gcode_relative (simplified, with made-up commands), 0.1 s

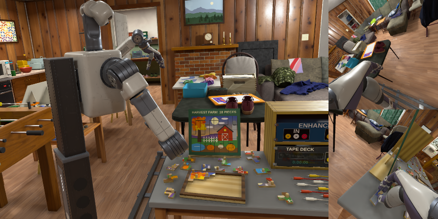R 421 -87 27, 14 0 -99, 79 -60 11, 11, tips 15 33 125, 24 59 126, 7 60 125, -10 40 66, -21 39 59. L 551 296 446, 0 0 -100, -100 0 0, 96, tips 15 12 123, 21 -106 124, 4 -106 125, -13 -107 122, -28 -104 102. Base. Camera -388 -1172 611, 54 80 -25, 82 -57 -6

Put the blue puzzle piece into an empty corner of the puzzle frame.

T1 G91 G1 X0.0 Y0.0 Z0.0 A0.0 B0.0 C0.0 S2.1
T1 M100 (thumb) 0.0 4.2 -0.2
T1 M100 (index) 0.1 -3.1 1.1
T1 M100 (middle) 0.0 -3.4 0.1
